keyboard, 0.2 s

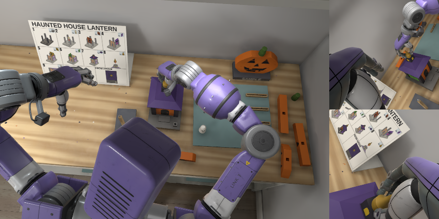R 5 909 475, 1 100 -1, -56 2 83, 19, tips 15 30 124, 24 64 125, 6 64 124, -10 42 57. L -239 645 294, 0 100 0, -59 0 -80, 96, tips 15 12 123, 21 -106 124, 4 -106 125, -13 -107 122. Base. Camera 1146, 0 93 37, 100 0 0

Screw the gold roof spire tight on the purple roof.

R> e20 x15 ring 0 1 -1
